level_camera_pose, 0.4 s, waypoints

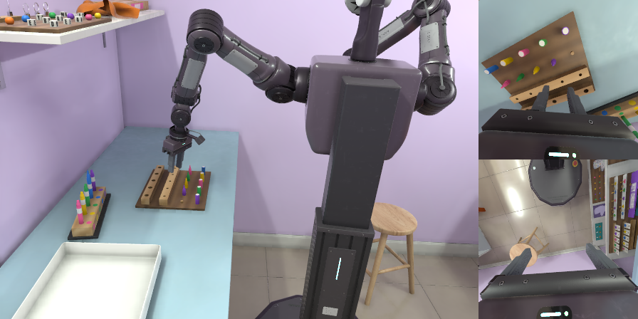R 420 487 1416, 0 100 0, -99 0 14, 110. L -208 602 1225, -14 99 7, -50 0 -87, 36. Base. Camera 730, 2 42 91, 100 -5 0
R605622604500600500401500514110 L448651556486599507450500413036 B500500500

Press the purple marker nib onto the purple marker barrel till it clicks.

L456662556487599508445500417036
